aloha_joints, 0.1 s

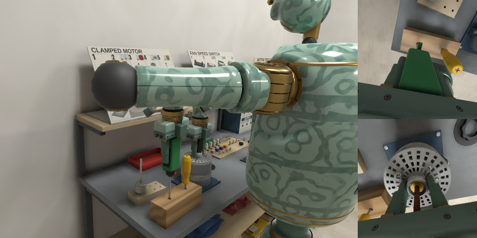R joints 72 13 -87 95 104 -109 -62, 402 1 134, -1 0 -100, -1 -100 0, 36. L joints 98 65 -104 138 113 -98 107, 315 249 219, -1 0 -100, 7 -100 0, 42. Torso joints 392. Base. Camera -194 779 548, 65 -71 -27, -73 -68 5
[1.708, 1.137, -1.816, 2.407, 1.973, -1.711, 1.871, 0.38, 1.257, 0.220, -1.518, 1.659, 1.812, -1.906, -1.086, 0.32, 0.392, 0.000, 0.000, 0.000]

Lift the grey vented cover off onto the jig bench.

[1.697, 1.137, -1.818, 2.407, 1.957, -1.704, 1.870, 0.29, 1.256, 0.222, -1.518, 1.660, 1.810, -1.906, -1.087, 0.23, 0.392, 0.000, 0.000, 0.000]
